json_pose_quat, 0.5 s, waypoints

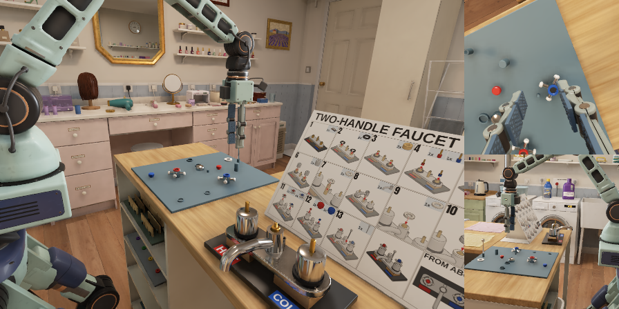R 569 -26 146, 0 -1 -100, -15 -99 1, 45. Base. Camera 90 -685 362, 55 77 -31, 82 -57 3
{"arm": {"position": [0.569, -0.026, 0.146], "rotation": [0.003, 0.997, -0.075, 0.001], "gripper": 0.045}, "base": [0.000, 0.000, 0.000]}

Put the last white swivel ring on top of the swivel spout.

{"arm": {"position": [0.655, 0.131, 0.131], "rotation": [0.001, 0.992, -0.127, 0.003]}}
